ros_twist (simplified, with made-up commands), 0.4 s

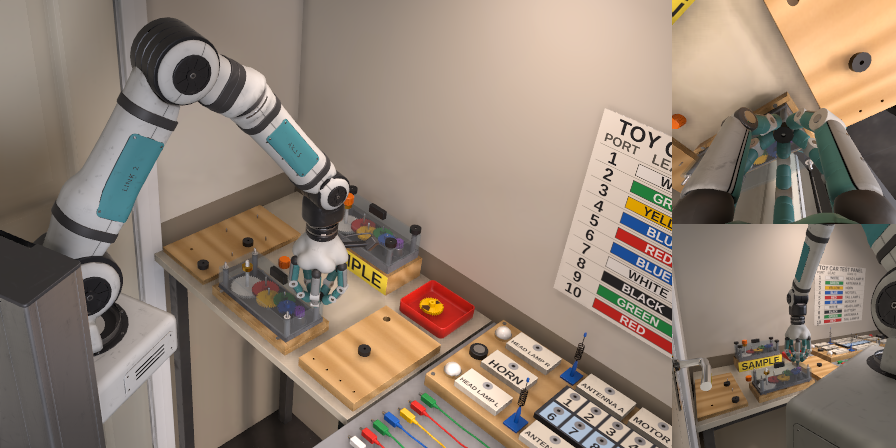R 472 -210 891, 0 0 -100, -96 27 0, 19, tips 0 -18 146, 18 -6 146, 10 13 146, -11 14 146, -17 -5 146. Base. Camera -640 -737 1928, 75 34 -58, 45 -89 7

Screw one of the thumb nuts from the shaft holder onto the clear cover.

twist: {linear: {x: 0.001, y: 0.000, z: 0.000}, angular: {x: 0.01, y: 0.01, z: 0.83}}
gripper: {position: 0.023}
thumb: {thumb_x: 0.000, thumb_y: -0.010, thumb_z: 0.003}
index: {index_x: 0.011, index_y: -0.002, index_z: 0.003}
middle: {middle_x: 0.010, middle_y: 0.013, middle_z: 0.004}
ring: {ring_x: -0.009, ring_y: 0.013, ring_z: 0.003}
little: {little_x: -0.012, little_y: 0.000, little_z: 0.005}
cmd_vel: {linear: {x: 0.000, y: 0.000}, angular: {z: 0.000}}
